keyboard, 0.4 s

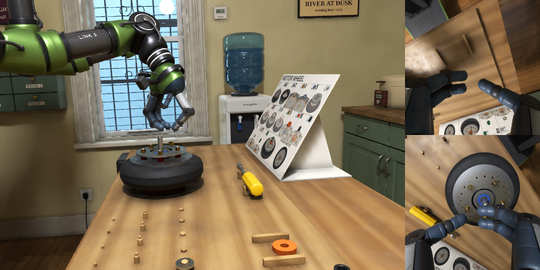R -82 130 773, -1 100 0, -82 -1 57, 16, tips 0 -17 130, 12 16 131, -12 16 131. L -139 116 1153, 0 100 0, 42 0 91, 16, tips 0 17 129, 12 -16 131, -12 -16 131. Base. Camera 284, -1 18 98, 100 4 0

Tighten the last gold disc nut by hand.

R> f6 w20 q16
